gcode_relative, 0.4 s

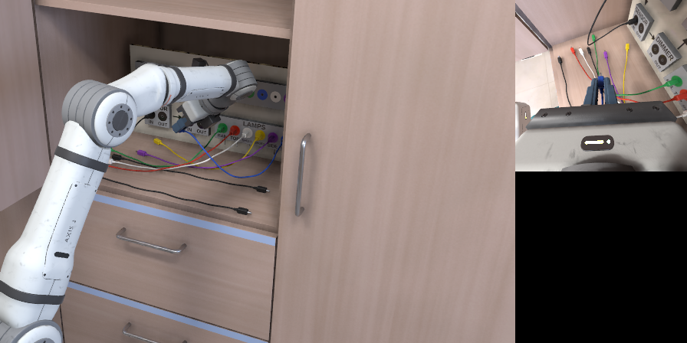R 660 11 129, 20 72 -67, 96 -27 -1, 11. Base. Camera -530 -619 655, 85 31 -43, 36 -93 5

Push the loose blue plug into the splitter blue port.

G91 G1 X25.2 Y-32.8 Z24.4 A-0.2 B-0.1 C-16.8 S0.0
